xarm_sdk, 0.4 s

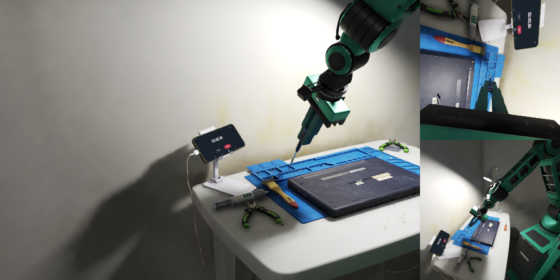R 560 550 127, 40 41 -82, 58 58 57, 9. Camera -418 359 460, 86 41 -31, 41 -91 -8
arm.set_servo_cartesian([560.2, 550.0, 126.6, 145.1, 0.1, 135.3])
arm.set_gripper_position(61)

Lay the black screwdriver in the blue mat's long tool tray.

arm.set_servo_cartesian([558.2, 548.2, 125.9, 145.1, 0.0, 134.8])
arm.set_gripper_position(2)
